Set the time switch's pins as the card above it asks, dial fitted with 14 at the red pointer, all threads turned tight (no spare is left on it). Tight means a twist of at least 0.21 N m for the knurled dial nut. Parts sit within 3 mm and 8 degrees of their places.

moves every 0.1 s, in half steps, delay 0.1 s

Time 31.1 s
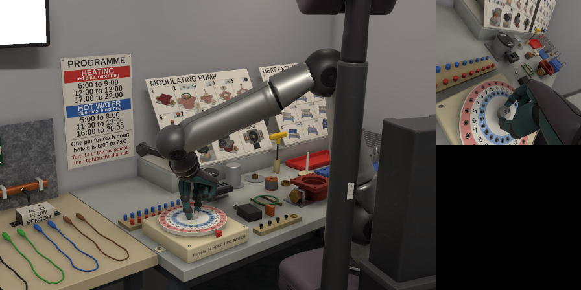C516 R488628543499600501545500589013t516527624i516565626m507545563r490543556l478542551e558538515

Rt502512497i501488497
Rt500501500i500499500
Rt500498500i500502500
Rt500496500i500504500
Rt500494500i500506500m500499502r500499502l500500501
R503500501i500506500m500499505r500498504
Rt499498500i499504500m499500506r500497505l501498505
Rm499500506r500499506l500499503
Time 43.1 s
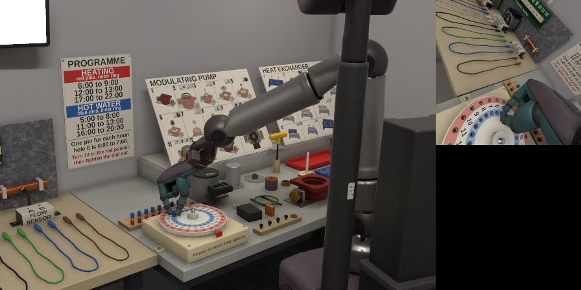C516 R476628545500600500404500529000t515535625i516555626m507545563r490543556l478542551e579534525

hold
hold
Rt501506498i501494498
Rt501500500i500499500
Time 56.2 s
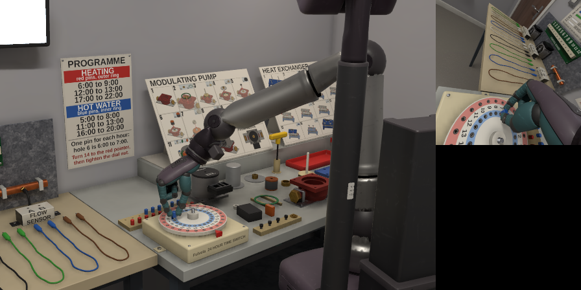C516 R477626539500600500402500480000t515537624i516557626m507545563r490543556l478542551e581535532

R503504501
R502504499
R504506499
R504506499
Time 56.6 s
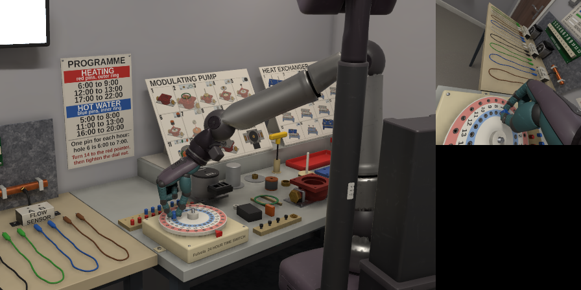C516 R477627539500600500402500480000t515537624i516557626m507545563r490543556l478542551e580535533

R504508499
R502506499
R502504499
hold
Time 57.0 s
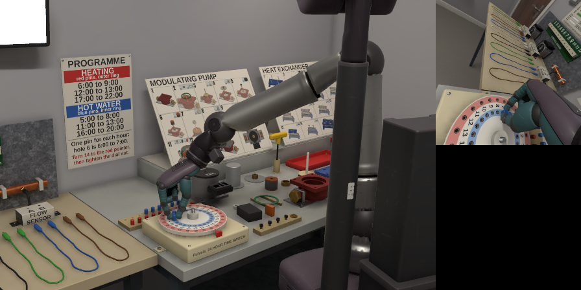C516 R477628539500600500402500480000t515537624i516557626m507545563r490543556l478542551e580535533

hold
Rt501506498i501494498
Rt500499500i500499500
Rt500498500i500502500
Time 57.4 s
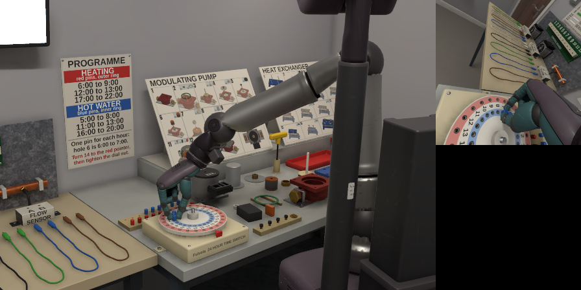C516 R477629539500600500402500480000t515537624i516557626m507545563r490543556l478542551e580535534

Rt500497500i499504500
Rt500496500i499506500m500500502r500499502l500499501
Rt500496500m500499505r500496504l501498505
Rt500498500i500502500m500499504r500499505l500499503
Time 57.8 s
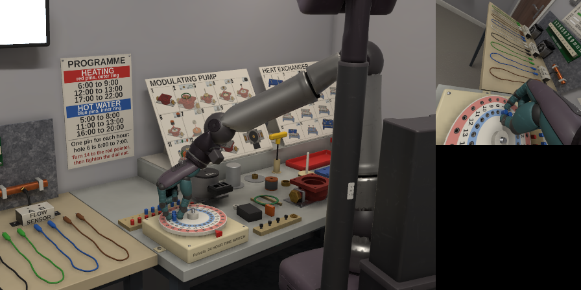C516 R477629539500600500402500480005t515533625i515561626m507545563r490543556l478542551e580535534

Rm500499506r500499503l501499505
R502492499m500500505r500501504l501499504
R502480499m500500505
R497466510501506502500r500501503l500499502
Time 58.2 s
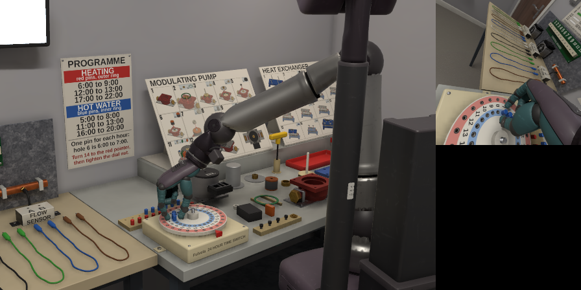C516 R477629539500600500402500480007t515531625i515563626m507543571r490541562l479540557e580535533

R486456525501516502500m499500502r500500502
R469458548500526500500l500500501
R454472571500530500500r500499501
R443486587500532500500m500500501r500499501
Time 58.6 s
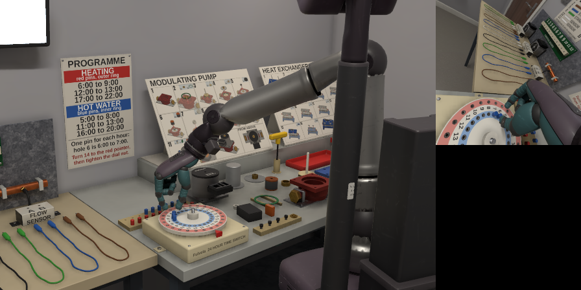C516 R474622542500600500401500488007t515531625i515563626m506543574r490541565l478539559e580535531

R437496596500532500500
R436504597502532499500
R437514596503532501500
R445534582503532501500
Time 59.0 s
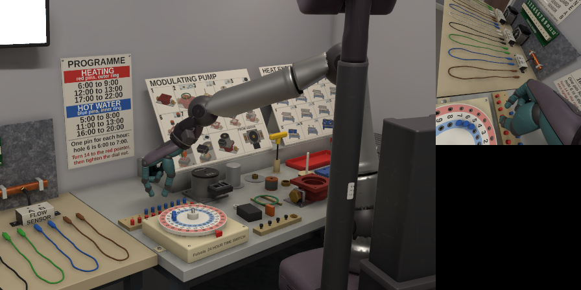C516 R464621558501600500400501507007t515531625i516563626m506543574r490540566l478539559e572538540

R459562562501532502500
R477578536501532502500
R491578516503532501500
R500560504503526501500
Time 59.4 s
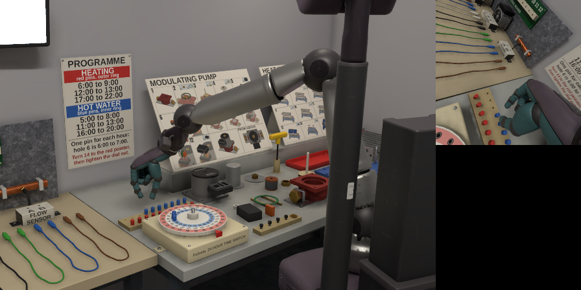C516 R456630570500600500403501525007t515531625i516563626m506543574r490540566l478539559e561542545

R502538499
R502520499
R502508499500502500500
hold
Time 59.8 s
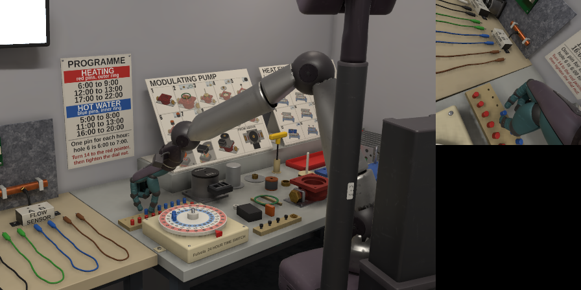C516 R455638571500600501407500536007t515531625i516563626m506543574r490540566l478539559e556543542

hold
R504498499
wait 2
Rt500506500i500494500
hold
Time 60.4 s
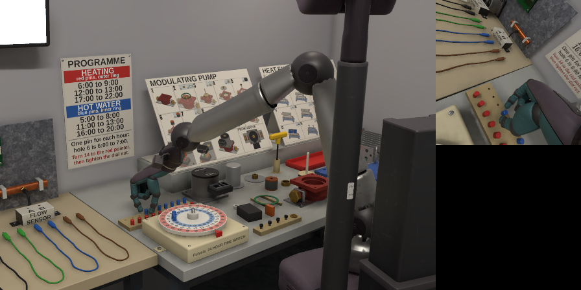C516 R455639571500600501407500537007t515531625i516563626m506543574r490540566l478539559e556543542

Rt500506500i501493500
Rt500505500i501493500
Rt501504498i501495498m500500499
Rt501509497i501491496m500500497r500500498l501500498
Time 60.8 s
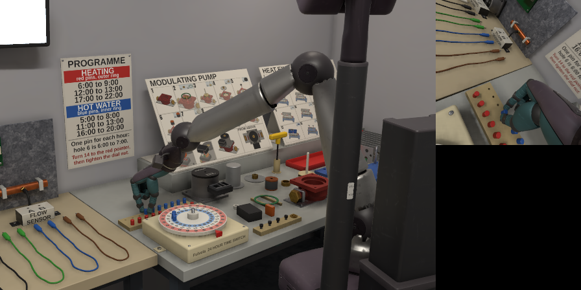C516 R455639571500600501407500537000t515536625i516557627m506543574r490540566l478539559e556543542

R502496499t501513495i502488495r500500497
R502484499i502489496m500500497r500500497l501500497
R502466499i502488496m500500497r500500497
R504442499501494502500m500500497r500500497l501500498
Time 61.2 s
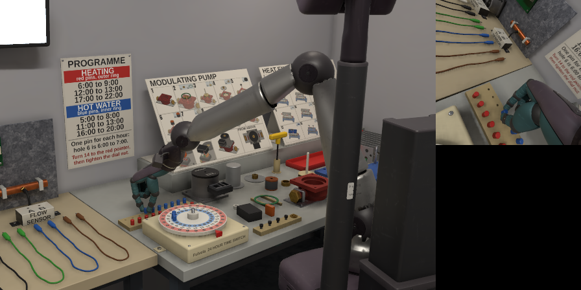C516 R455638571500600501407500537000t515537624i516557626m506543571r490540563l479539557e556542542

R505420496501488502500m500500497r500500497l500500498
R518404480500484500500
R532404460500482500500m500500497r500501497l500500498
R552426434498482501500
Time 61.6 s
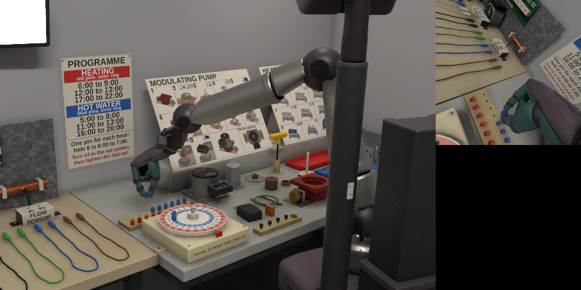C516 R457624569500600501405500531000t515537624i516557626m506544568r490540560l479539554e562540541

R569456415498480501500m500500497r500501498l500501498
R579482402500482500500
R584494398500482500500m500501498r499501499
R584498398500482500500
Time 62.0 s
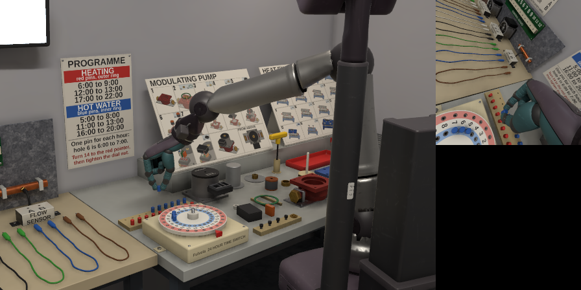C516 R466617557499600501402499521000t515537624i516557626m506544565r490541557l479540552e574536532

R584502398497480499500t502511496m500501498r500501499l500501499
R580510404499480498500
R572520411499482498500
R552536438500482500500
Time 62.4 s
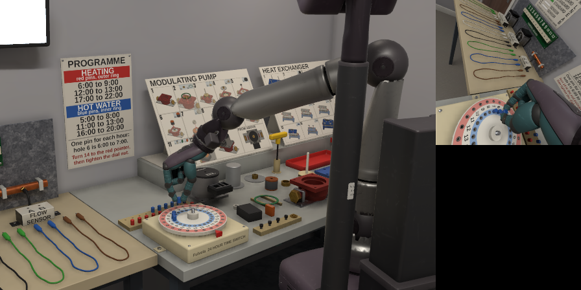C516 R481618538500600501400499508000t515537624i516556626m506545563r490542556l478541551e587534517

R530548465498482501500
R513544489
R504530499
R502512499
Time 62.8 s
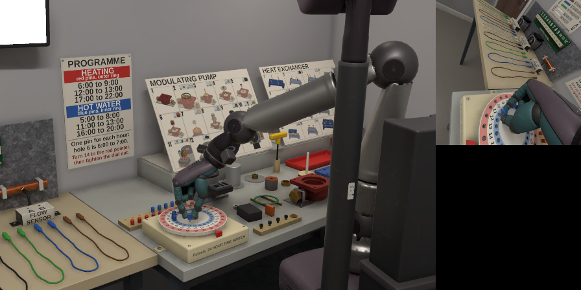C516 R486625532499600500400499500000t515537624i516556626m506545563r490542556l478541551e591534513

hold
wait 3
R503500501
R501502502
R501504502
